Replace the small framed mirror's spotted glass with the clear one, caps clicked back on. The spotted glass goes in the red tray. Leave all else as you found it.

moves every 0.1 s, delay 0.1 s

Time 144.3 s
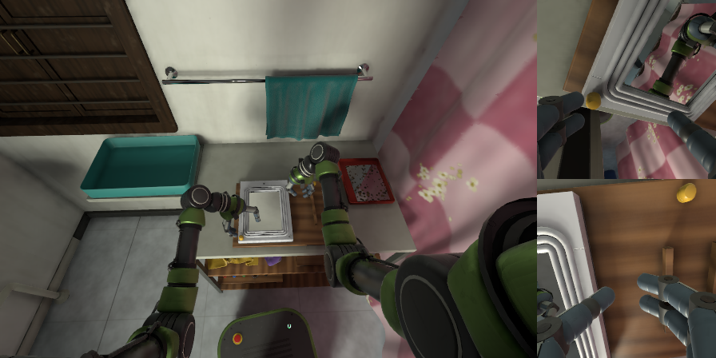C555 R532699377506600500600494504022t500480646i512519647m488519647e549647294 L479695333531594489585477548079t500549645i512452646m488452647e442656243 E489554

R543508551 L531502481496477502500
R536512542 L531502481497478502500
R524518527 L530503481497478502500
R512519513 L526508484498481501500
L518518488499486501500
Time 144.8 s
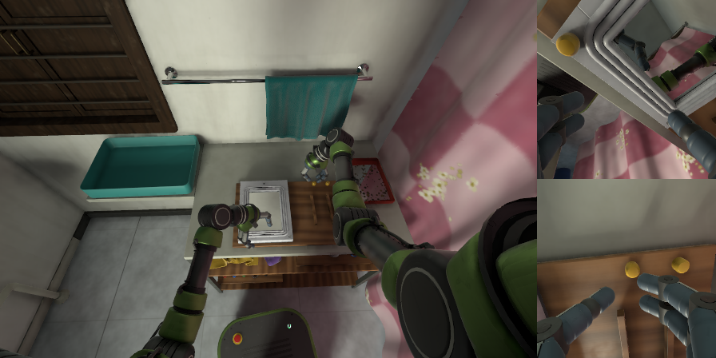C555 R547704395507600500600493504022t500480646i512519647m488519647e554636310 L491697326530595494566484573080t500549645i512452646m488452647e442657232 E489554

R500506500 L510526492
L504527496
L501524498
L500520499500499499500
L500515498
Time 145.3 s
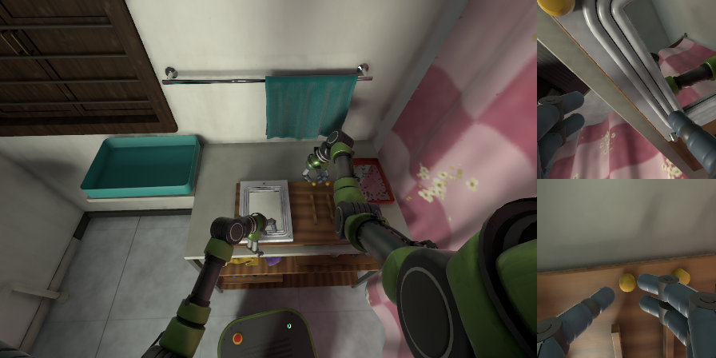C555 R548707396507600500600493504022t500480646i512519647m488519647e554636311 L495706324530595496559485579080t500549645i512452646m488452647e441657230 E489554

hold
L499508498499500501500
hold
hold
R501507501t500502500i500498500m500498500
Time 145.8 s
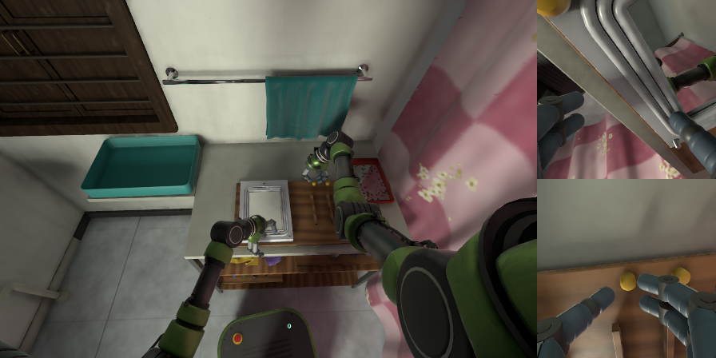C555 R548707396507600500600493504022t500480646i512519647m488519647e554636312 L496708325532595498558482579081t500550645i512452646m488452647e441657230 E489554

R501513501t500505498i500497499m500497499 Lt500499501
R501517500t500501500i500498500m500498500
R500516500 Lt500498502
R500512499
L499507498
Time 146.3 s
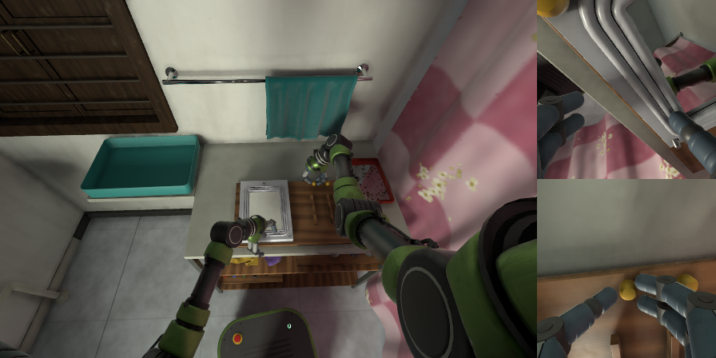C555 R548712396507600500600493504018t500482646i512517647m488517647e554634314 L496707325532595499558481579080t500549645i512452646m488452647e441657229 E489554

hold
Rt500504500i500496500m500496500
Rt500505500i500495500m500495500
Ri500495500m500495500
Rt500505500i500495500m500495500
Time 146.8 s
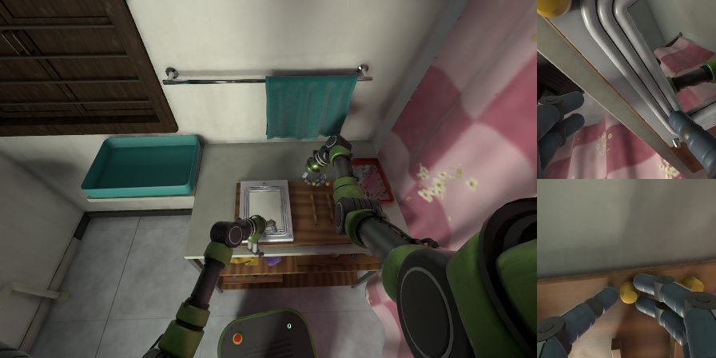C555 R548712397507600501600493504014t500484646i512514647m488515647e555634314 L496707325533595499558481579081t500550646i512452646m488452647e441657230 E489554

Rt500501500i500494500m500494500 Lt500497501
Rt500504499i500497499m500497499 Lt500496500
Rt500510496i500494497m500494497
Rt500516493i500491495m500490495
R501500500t500518492i500490495m500489495
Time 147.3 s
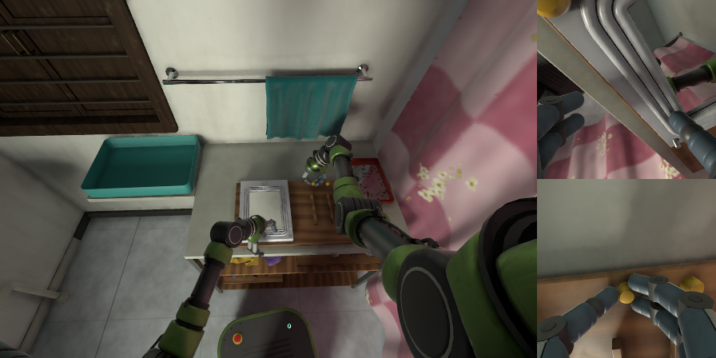C555 R547712397506600500600494504008t500485645i512510646m488511646e555634314 L496708325533595499558481579081t500550645i512452646m488452647e441657230 E489554

R502488500 Lt500496501
R501473499i500490495 Lt500496501
R499459497t500515494i500489495m500488495
R496454491500499500500t500514494
R489461477500498500500
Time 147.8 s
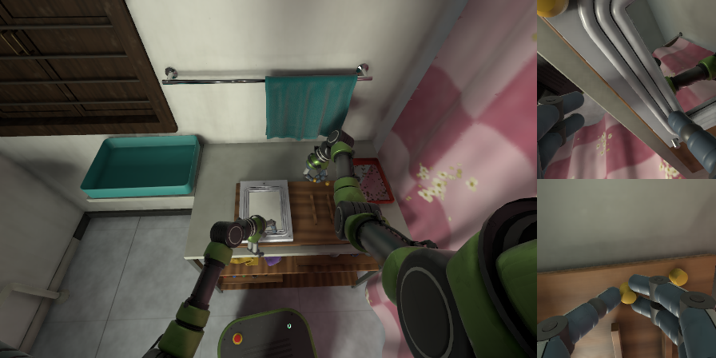C555 R547702396507600501600493504007t500487645i512511646m488511646e554637310 L495707325533595499558481579080t500549645i512452646m488452647e441657229 E489554

R481472460500496500500
R474484446499495500500 Lt500496501
R471490438499494500500
R470494435499494500500
R469496434499494500500
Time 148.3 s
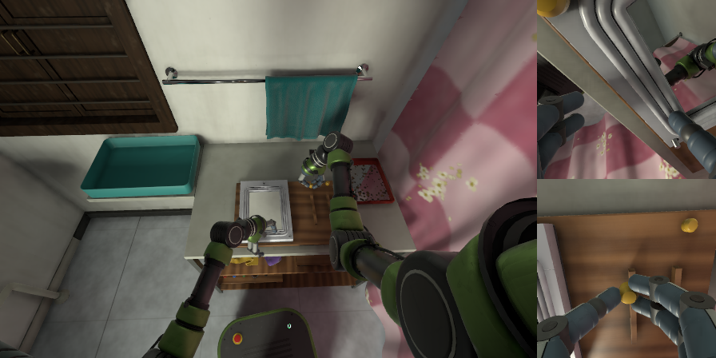C555 R538694376507600501599493511007t500487645i512511646m488511646e550648291 L496707325533595499558481579080t500550645i512452646m488452647e441657229 E489554

R469496434499494500500
R469496434499494500500
R469496434499494500500 Lt500495501
R469496435500494500500
R470497437500494500500
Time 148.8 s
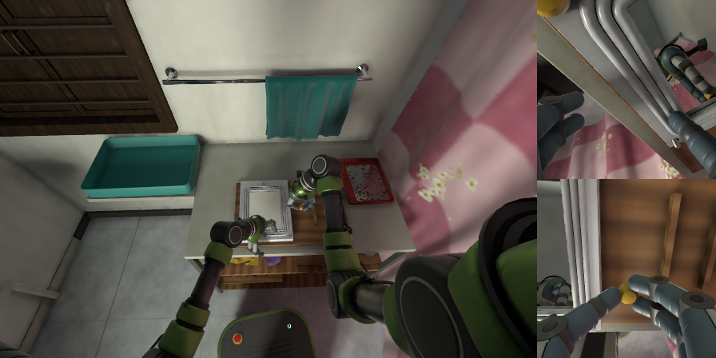C555 R526692351507600502598493518007t500487645i512511646m488511646e548655272 L496707325533595499558481579080t500550645i512452646m488452647e441657229 E489554

R472498441499495500500
R479505455499496500500
R487512471
R494512485
R498508494 Lt500494501
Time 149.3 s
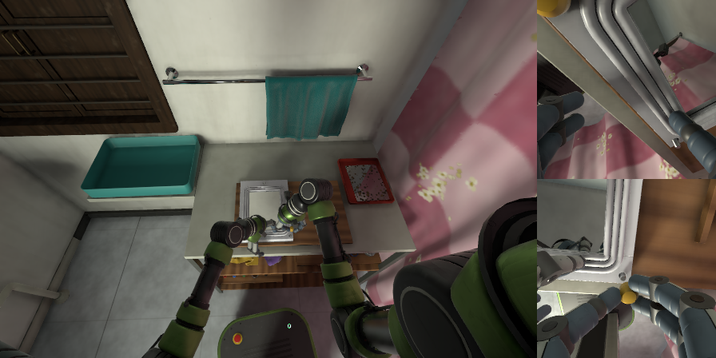C555 R517694332507600502597492524007t500487645i512511646m488511646e549657253 L496707325533595499558481579081t500550646i512452646m488452647e441657230 E489554

hold
hold
hold
hold
R500509500
R500518500
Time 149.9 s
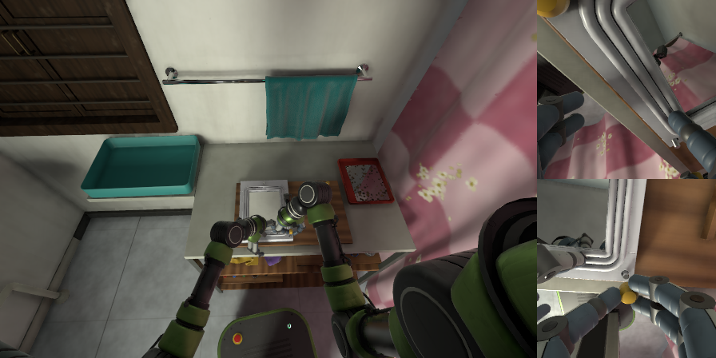C555 R517695331507600502597493524007t500487645i512511646m488511646e549657252 L496707325533595499558481579080t500549646i512452646m488452647e441657230 E489554

R500523500
R499521500
R500518500
R500515500
R500510500
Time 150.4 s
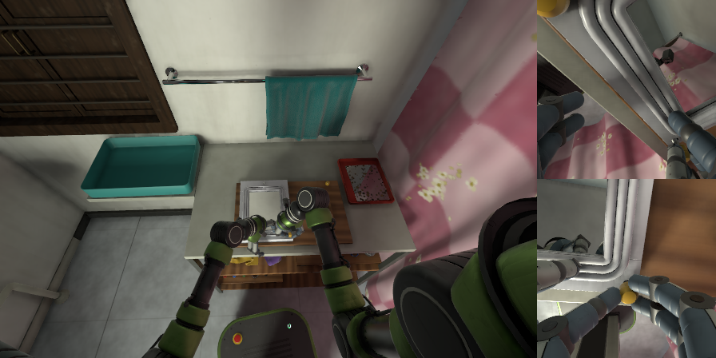C555 R517704331507600502597492524007t500487645i512511646m488511646e550657251 L496707325533595499558481579080t500549646i512452646m488452647e441657230 E489554

Rm500487494
Lt500494500
R500501499
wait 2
Rt500507497i500494498m500494497 Lt500494501
R500500499500499501500t500501500i500499500m500500501
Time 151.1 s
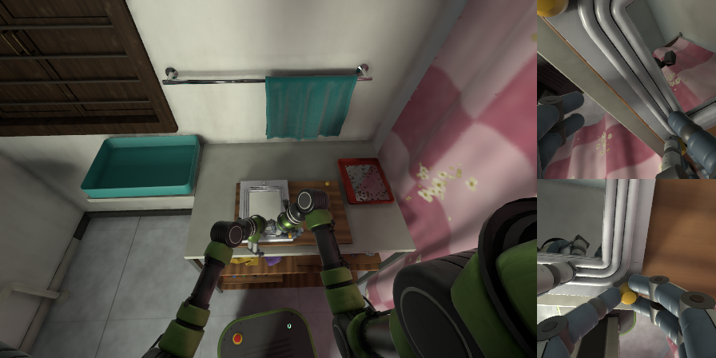C555 R517705331507600502597493524007t500487645i512511646m488511646e550657251 L496707325533595499558481579080t500549645i512452646m488452647e441657230 E489554

R500497499t500498500i500501500m500501500
R500493499t500497500i500503500m500502500
R500493500t500496499i500503499m500503499
Rt500495500i500506500m500506500
Ri500506500
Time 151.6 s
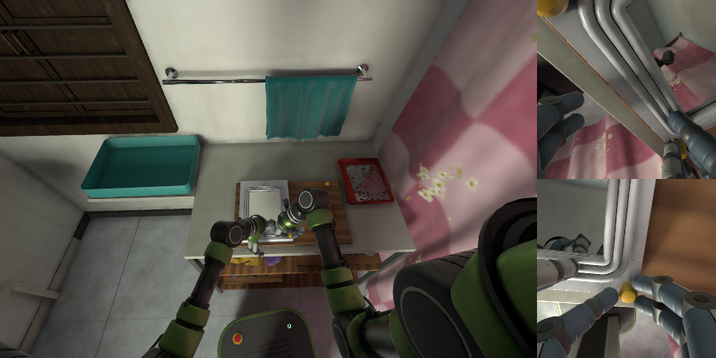C555 R517703331506600502597493525016t500482644i512515646m488515646e550657251 L496707325533595499558481579080t500549645i512452646m488452647e441657230 E489554

Rt500498501
Ri500502500
hold
Rt500501500i500499500m500498500
R499500500t500504499i500497500m500495499
Rt500505500i500496500m500495500
R499500500i500496500m500495500
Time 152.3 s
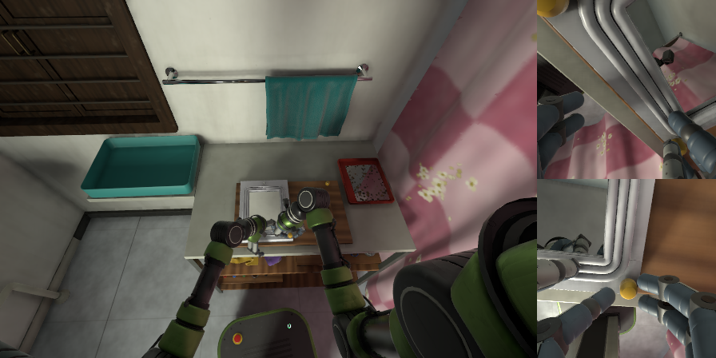C555 R517703331506600502597493525018t500482645i512518646m488516646e550657251 L496707325533595499558481579080t500549645i512452646m488452647e441657230 E489554

Rt500503500i500496500m500496500 Lt500494502
Rt500504500i500496500m500495500
Rt500504500i500496500m500495500
Rt500504500i500496500m500495500 Lt500494501
Rt500504500i500496500m500494499
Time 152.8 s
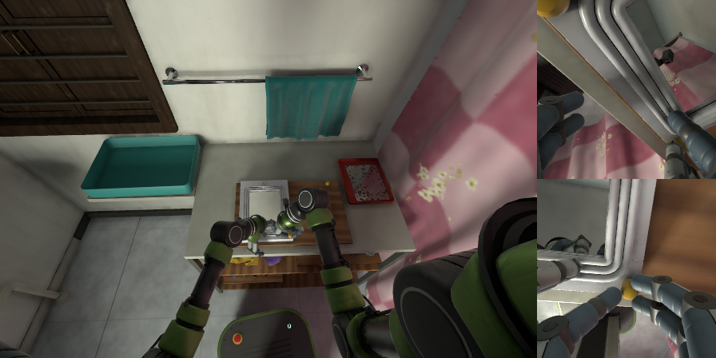C555 R517703331506600502597493525007t500488645i512513646m488511647e550657251 L496707325533595499558481579080t500549646i512452646m488452647e441657230 E489554

Rt500499500i500495500m500494499 Lt500494500
Rt500499500i500495500m500494499
Ri500495500
Rt500502499i500498499m500497499
Rt500506498i500496498m500495498
hold
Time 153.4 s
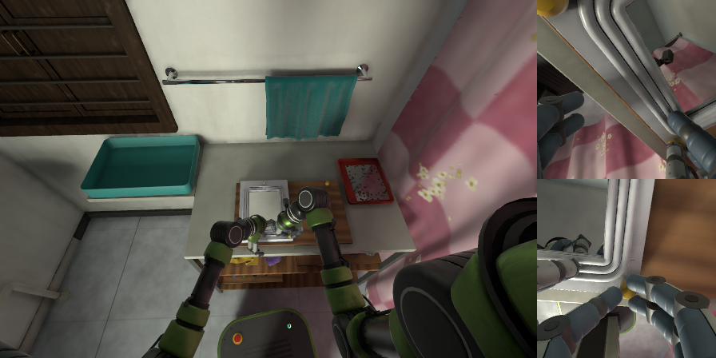C555 R517703331506600502597493525003t500488645i512509647m488508647e550657251 L495707325533595499558481579080t500549646i512452646m488452647e441657230 E489554

Rt500506498m500494497
hold
Ri500495498
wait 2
R499503500 Lt500495500
R499506500
R499509500
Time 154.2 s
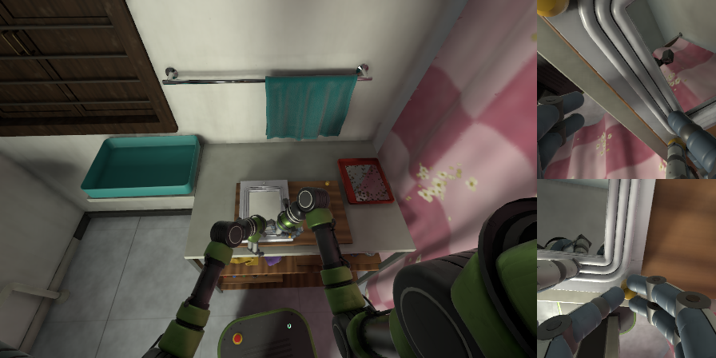C555 R517703331506600502597493525002t500490645i512509647m488509647e550657251 L495707325532595499558481579080t500549645i512452646m488452647e441657230 E489554

R499512500
R499514500
R500516500
R500515500
R500515500 Lt500493501
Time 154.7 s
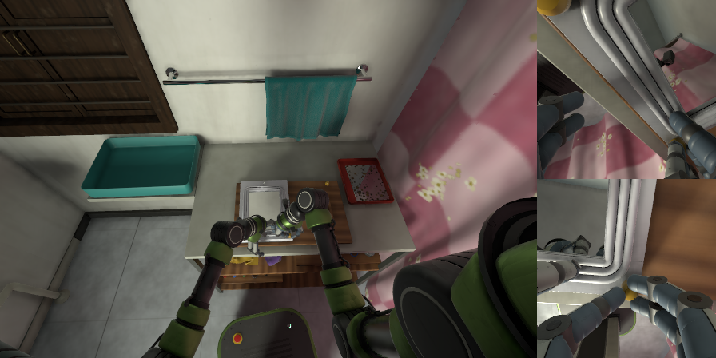C554 R517704332507600503597493525002t500490644i512509646m488510646e550657252 L495708326532595499558481579081t500550645i512452646m488452647e441657231 E489554

R500515500499500500500
hold
Lt500492501
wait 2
R500511500 Lt500491501
R500507500
R500504500
R500501500t500503499i500496499m500494499
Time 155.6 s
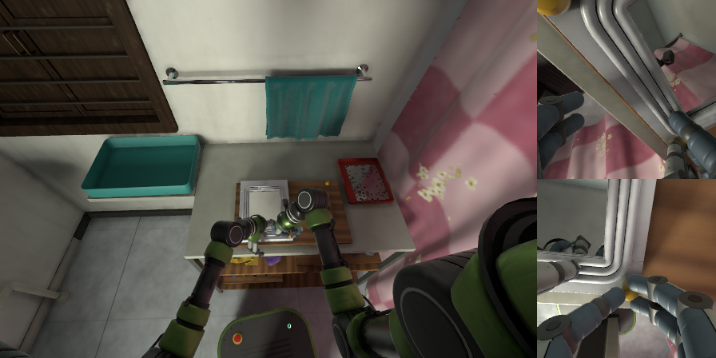C555 R517704332507600503597493525003t500490644i512510646m488510646e550657252 L495707326532595499558481579080t500550645i512452646m488452647e441657231 E489554

R500501500t500501500i500499500m500498500
Rt500499500i500501500m500501500 Lt500492501
Rt500498500i500502500m500503500
Rt500497500i500504500m500504500
Rt500495500i500505500m500505500
Rt500492501i500509500m500508500
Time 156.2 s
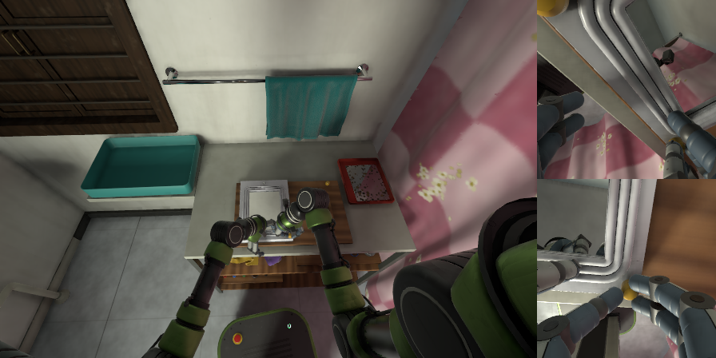C555 R517704331507600502597493525007t500488644i512511646m488512646e550657251 L496707325533595499558481579080t500549646i512452646m488452647e441657230 E489554

R500501500t500494501i500509500m500509500
Ri500506500m500508500
Ri500501500m500502500 Lt500493501
Rt500499500m500499500
R500503500
R500505500t500504500i500497500m500497500
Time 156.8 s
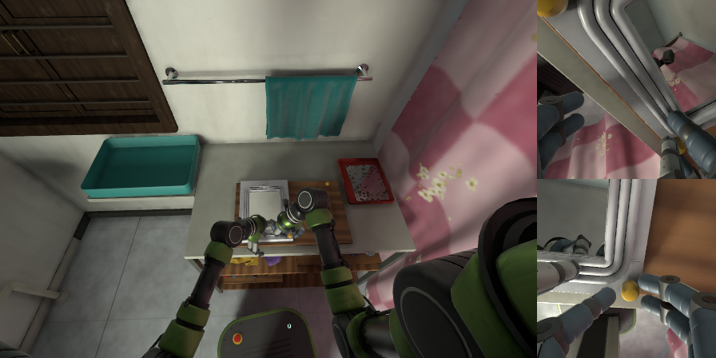C555 R517704331507600502597493525022t500481645i512519646m488520646e550657251 L496707325533595499558481579079t500549646i512452646m488452647e441657230 E489554

R500505500i500496500m500496500
Rt500505500i500496500m500496500
Rt500505500i500496500m500496500
Rt500505500i500496500m500495500 Lt500493500
Rt500504500i500496500m500501500
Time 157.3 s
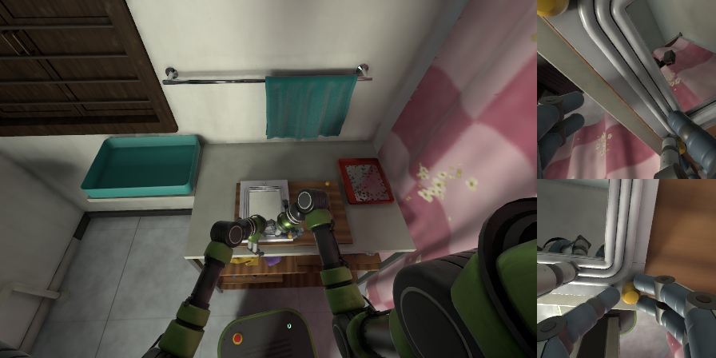C555 R517705331507600502597493525013t500486645i512515646m488516647e550657251 L496707325533595499558481579080t500549646i512452646m488452647e441657230 E489554

Rt500501500i500499500m500499500
Rt500503498i500497498m500496498
Lt500494501
R500499499t500504499i500496499m500495499
R500496499t500504499
R500494500
R500493500
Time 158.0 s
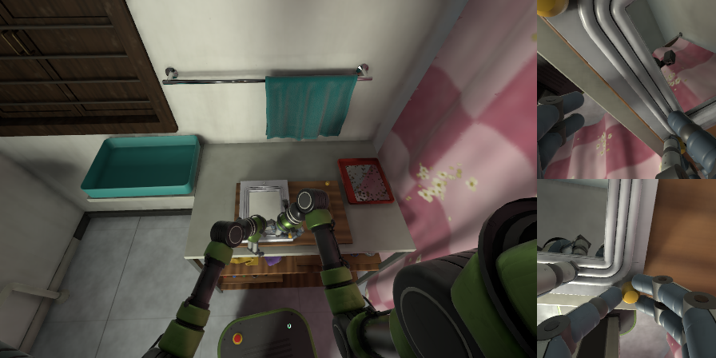C555 R517705331507600502597493525010t500488645i512514647m488515647e550657251 L496707325533595499558481579080t500549645i512452646m488452647e441657230 E489554

R500493500
hold
Rt500503499i500498499m500497499
R500500500
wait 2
Rt500501500m500499500
Rt500499500i500500501m500500501
Rt500498500i500502500m500502500
Rt500497500i500503500m500503500
Rt500496500i500505500m500505500
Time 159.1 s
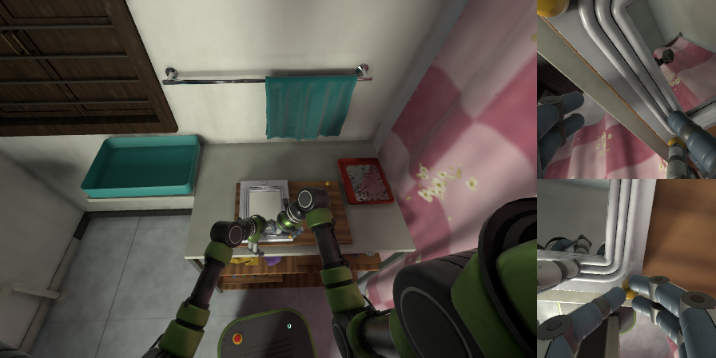C555 R517703331507600502597493525004t500490644i512511646m488512647e550657251 L496707325533595499558481579080t500549646i512452646m488452647e441657230 E489554

Rt500491500i500507500m500507500
Rt500492501
Rt500493501i500505500
Ri500503501
hold
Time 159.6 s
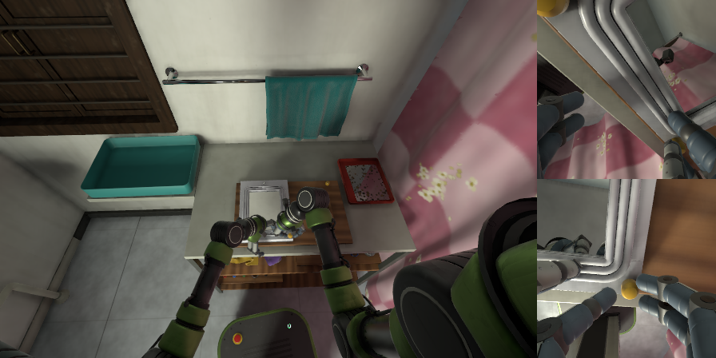C555 R517703331507600502597493525022t500480645i512519646m488519646e550657251 L496707325533595499558481579080t500549646i512452646m488452647e441657230 E489554

R501494501i500500501
R504483505i500499500m500499500
R511478516500501500500
R522483532500503500500
R531492544500505500500 Lt500494500
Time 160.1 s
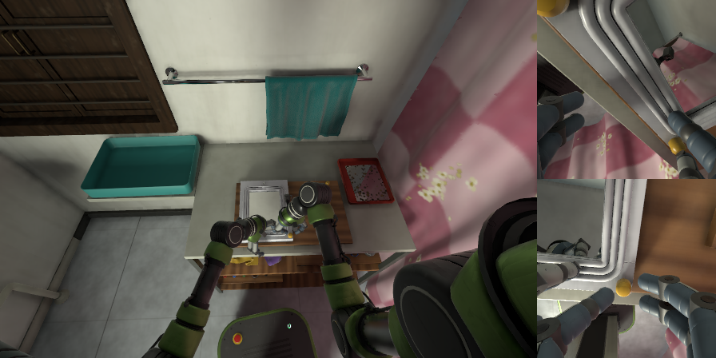C555 R520698336507600502597493524022t500480645i512519647m488519646e549657256 L496707325533595499558481579080t500549646i512452646m488452647e441657230 E489554

R537498552500505500500
R539501555500505500500 L499501498
R540502555500505499500 L499488498
R540502555500505499500 L498474502498502503500t500494501
R539501554500505499500 L495459510501504502500t500497501
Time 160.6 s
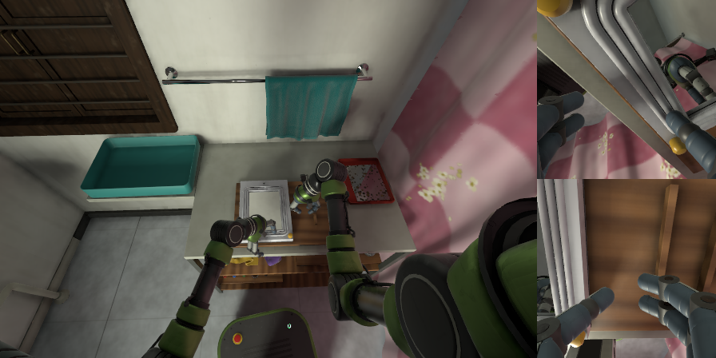C555 R535698357507600501598493517022t500480645i512519647m488519646e549654274 L495705324531595497559483579075t500544646i512452646m488452647e441657230 E489554

R539500554501505500500 L490461521506507503500t500503500
R539501554501505500500 L485475534510511504500t500505500
R539501554501506500500 L482489544513514506500
R539502555501506499500 L479497550514516506500
R538503553501505499500 L478500552515517507500
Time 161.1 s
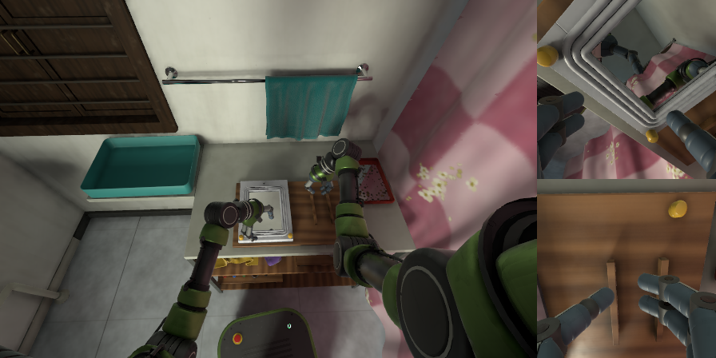C555 R549699378506600500599494510022t500480645i512519647m488519646e553648292 L490695336526596504569478569079t500548646i512452646m488452647e443656237 E489554

R536505550501505499500 L478501553515517507500
R529510539 L478502552515517508500
R518516524 L478502552514517508500
R509517511501501500500 L478501552514517509500
R502511503 L477501552514517509500
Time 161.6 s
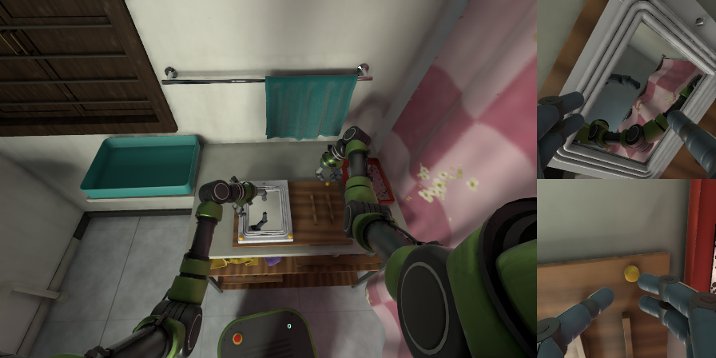C555 R561703395507600500600493505022t500480645i512519647m488519646e560635310 L481696358518597518586476544079t500548646i512452646m488452647e444653253 E489554

L478502550513516510500
L479505547512515510500
L484512537510512508500
L489521524507508505500
L494526511
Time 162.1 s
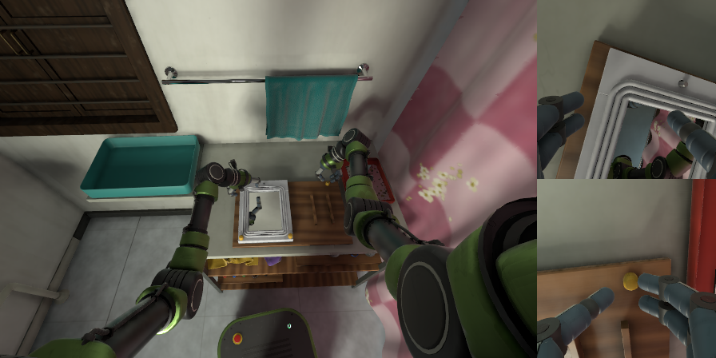C555 R562706396507600501600493504022t500480645i512519647m488519646e560634312 L473699378511595531596482521079t500548646i512452646m488452647e444647269 E489554

R500499498 L497524504
L499520500
L499517499
L499513499
hold
